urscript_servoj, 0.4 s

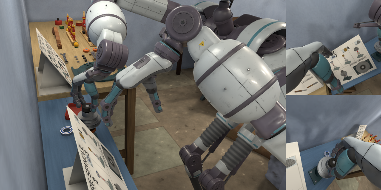R joints 141 18 -113 106 -97 99 -37, 696 -9 194, 0 1 -100, 51 -86 -1, 45, tips 22 25 153, 33 90 154, 9 91 154. L joints 90 61 -31 128 66 -102 48, 628 297 333, 0 1 -100, -100 0 0, 119, tips 22 14 152, 30 -130 154, 6 -130 154. Torso joints 401. Base. Camera 841 833 703, -36 -80 -48, -92 39 4
servoj([2.4635, 0.3184, -1.9661, 1.8484, -1.6876, 1.7269, -0.6499]) # right
rq_move(158) # right
set_thumb([0.022, 0.025, 0.153]) # right
set_index([0.033, 0.090, 0.154]) # right
set_middle([0.009, 0.091, 0.154]) # right
servoj([1.5728, 1.0664, -0.5438, 2.2274, 1.1462, -1.7848, 0.8417]) # left
rq_move(0) # left
set_thumb([0.022, 0.014, 0.152]) # left
set_index([0.030, -0.130, 0.154]) # left
set_middle([0.006, -0.130, 0.154]) # left
set_torso([0.401])
set_base([0.000, 0.000, 0.0000])

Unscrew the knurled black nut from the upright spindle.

servoj([2.4582, 0.1832, -2.0368, 1.5242, -1.1753, 1.8740, -0.0004]) # right
rq_move(160) # right
set_thumb([0.022, 0.026, 0.153]) # right
servoj([1.5750, 1.0635, -0.5445, 2.2265, 1.1458, -1.7858, 0.8426]) # left
